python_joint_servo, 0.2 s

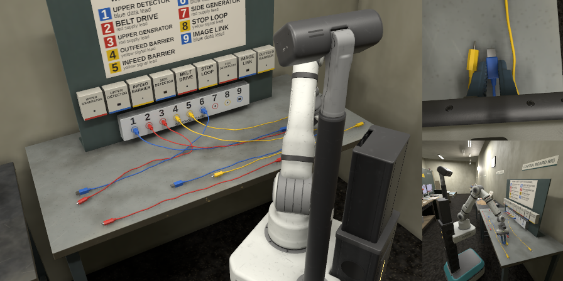R joints 68 30 111 -52 29 93, 195 -556 20, -23 -44 -87, -89 46 0, 15. Torso joints 428. Base. Camera -336 871 936, 52 -66 -54, -81 -59 -6
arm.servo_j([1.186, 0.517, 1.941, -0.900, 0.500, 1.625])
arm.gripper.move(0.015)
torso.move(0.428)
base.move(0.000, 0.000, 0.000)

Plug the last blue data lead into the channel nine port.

arm.servo_j([1.175, 0.466, 1.936, -0.823, 0.512, 1.493])
arm.gripper.move(0.000)
